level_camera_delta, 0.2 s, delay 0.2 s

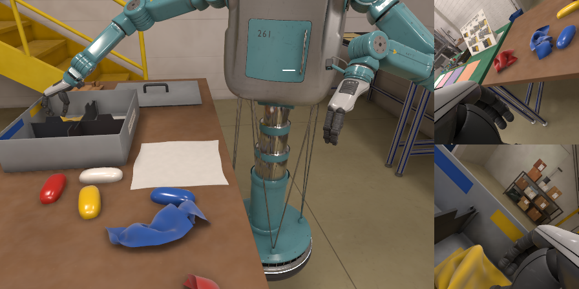R -615 451 1079, -14 99 -2, -98 -14 -17, 26, tips 15 26 124, 21 67 125, 4 67 125. L 289 337 669, 0 100 0, 57 0 82, 35, tips 15 -22 124, 21 -72 125, 4 -71 125. Base. Camera 510, 0 48 88, 100 0 0

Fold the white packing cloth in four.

R502468501500500497501t500500500i500500500m500500500 L500500500500500500501t500501500i500500500m500499500 B500500500
